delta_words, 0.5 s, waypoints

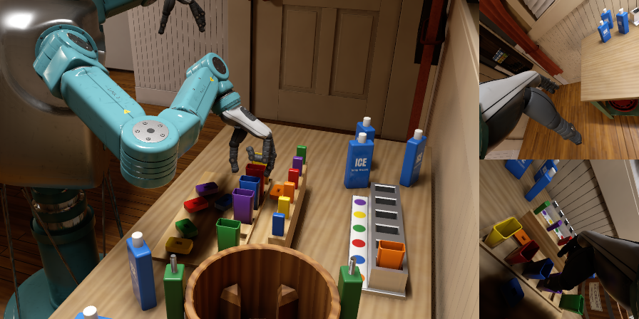R 27 508 889, -6 97 -24, 96 0 -26, 36, tips 15 12 125, 15 81 125, 6 43 74. L -166 324 1382, 0 100 0, -96 0 -27, 96, tips 15 12 123, 21 -106 124, 4 -106 125. Base. Camera 628, 0 48 88, 100 0 0

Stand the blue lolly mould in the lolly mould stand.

R down 36 tipnear 3 tipleft 1t500500500i500499500m500500499 L right 0
